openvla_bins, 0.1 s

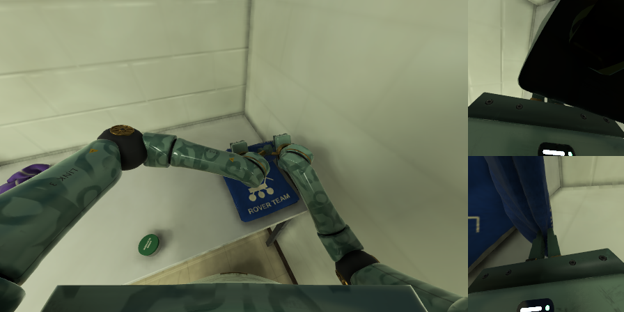R 171 -44 639, -1 -27 96, -20 -94 -27, 7. L 4 -12 600, -20 -23 95, 20 94 27, 7. Base. Head 0 49. Camera 1473, 0 -66 -75

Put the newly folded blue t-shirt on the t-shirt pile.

129 133 128 128 128 128 10 129 133 128 128 128 128 15 128 128 128 128 128
